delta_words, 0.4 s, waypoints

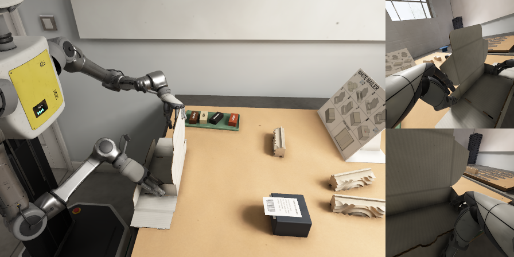R -171 787 783, 43 86 29, 66 -8 -74, 104, tips 8 -20 128, 27 117 132, 5 128 128, -8 117 129. L -100 678 1016, -1 90 -43, -83 23 51, 11, tips 16 -37 135, 25 -64 136, 6 -64 135, -12 -65 131. Base. Camera 805, -1 56 83, 100 2 0

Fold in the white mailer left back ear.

R right 1 down 8 away 2 tipaway 2 tipleft 1t500500500i498501499m501491503r497497502 L right 8 up 5 away 33 ccw 12 tipleft 4 open 1t500500500m500500500r500499500 B500500500
